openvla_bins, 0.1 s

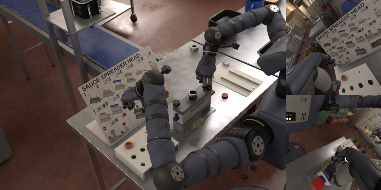R 292 -41 1384, 10 74 66, -38 64 -66, 24, tips 12 25 124, 24 63 125, 7 65 126, -10 40 60, -21 39 54. L -22 54 1195, 9 75 66, 78 35 -51, 44, tips 15 -17 124, 24 -76 125, 6 -76 125, -10 -40 66, -22 -39 59. Base. Camera 1070, -9 -75 -66

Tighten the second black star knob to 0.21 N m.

128 128 128 130 157 154 25 128 128 128 128 128 128 128 128 128 128 128 128 128 128 128 128 128 128 128 128 128 118 128 128 128 128 128 128 128 128 128 128 128 128 128 128 128 128 128 128
